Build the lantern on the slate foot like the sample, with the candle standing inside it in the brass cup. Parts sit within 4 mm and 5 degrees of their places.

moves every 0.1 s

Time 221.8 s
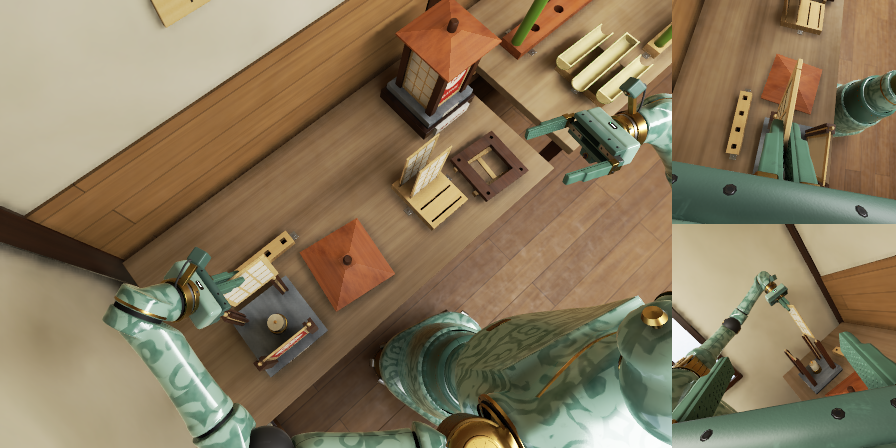C572 R592660330404507471475535590110e697702325 L452693283546581535561500420004e472669211

L489507493
L496505498
hold
hold
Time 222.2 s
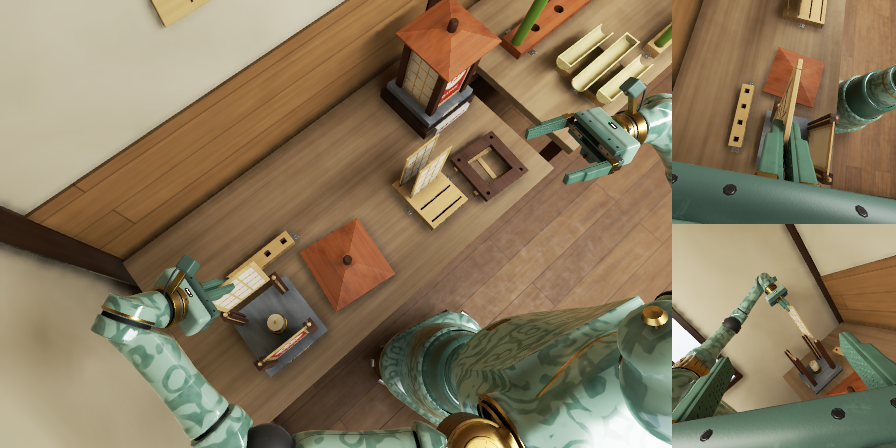C572 R592661330404507471475535590110e697702325 L448695281546582535561500420004e472669212

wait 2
L501500499
L501502499
L500504500
L500505500
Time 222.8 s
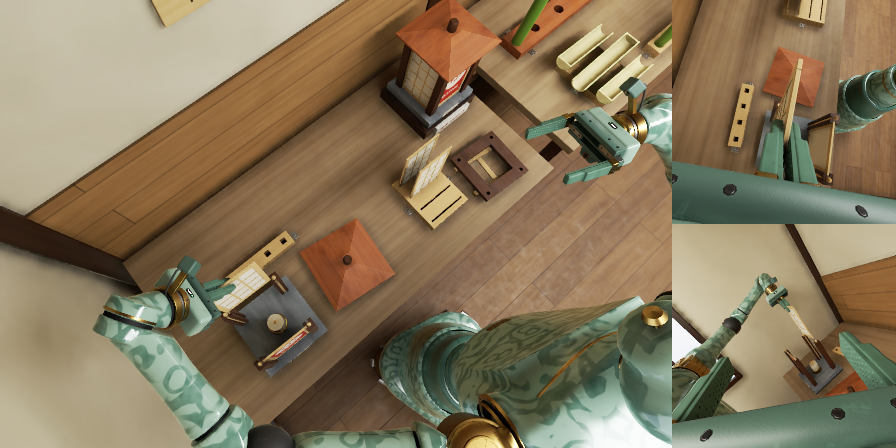C572 R592661330404507471475535590110e697702325 L449696281546582535561500420004e472670211

L500506500
L501506500
L501505500
L500504499
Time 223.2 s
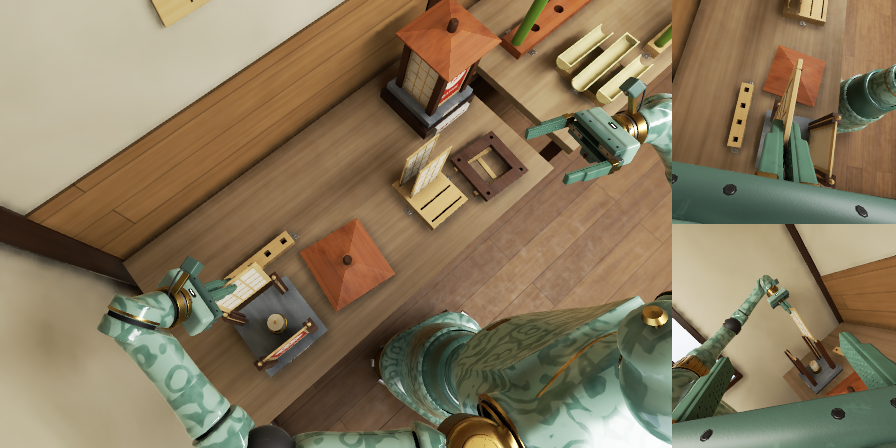C572 R592661330404507471475535590110e697702325 L449699281546582535561500420004e472671211

L500505499
L500506500
L500505500
L501505500
